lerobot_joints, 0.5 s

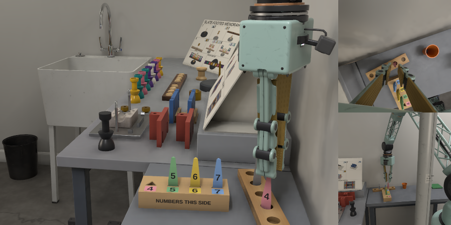R joints -22 40 103 -1 35 -130, 754 290 108, 3 0 -100, -45 -89 -1, 26. Torso joints 164. Camera 664 -353 375, -13 95 -28, 99 14 1
{"j1.pos": -22.1, "j2.pos": 40.4, "j3.pos": 103.1, "j4.pos": -1.2, "j5.pos": 35.0, "j6.pos": -129.9, "grip.pos": 15, "t1.pos": 164.0}

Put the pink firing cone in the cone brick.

{"j1.pos": -22.1, "j2.pos": 41.1, "j3.pos": 103.4, "j4.pos": -1.4, "j5.pos": 33.8, "j6.pos": -129.8, "grip.pos": 15, "t1.pos": 164.0}
